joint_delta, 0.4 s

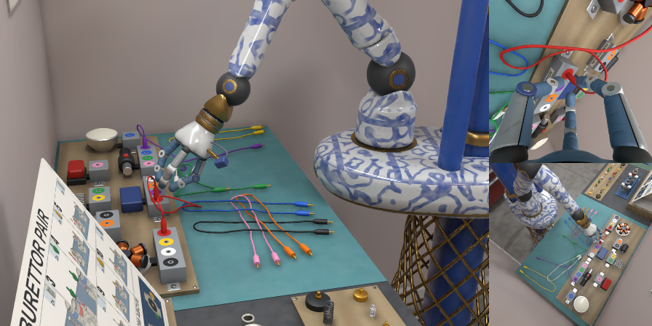R joints -10 32 15 120 36 -12 -37, 568 213 904, 58 23 -78, 74 26 62, 23, tips 0 -20 146, 17 10 147, -17 10 147. Torso joints 538. Base. Camera 351 1390 1476, 4 -91 -41, -100 -4 1

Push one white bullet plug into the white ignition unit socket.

R483468480510516523495501t500500500i501500500m499500500 B500500500
